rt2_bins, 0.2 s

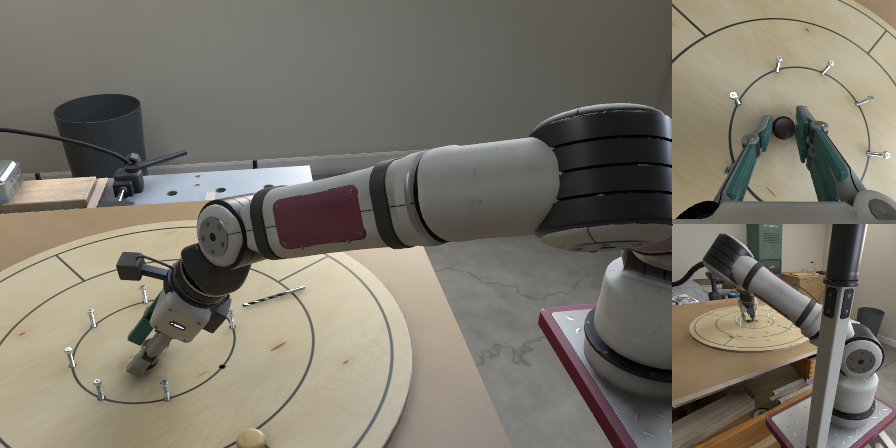R 957 -13 66, 54 -26 -80, -20 -96 18, 30. Camera 791 643 605, -10 -86 -50, -99 12 -1

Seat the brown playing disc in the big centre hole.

0 128 127 134 128 128 128 198
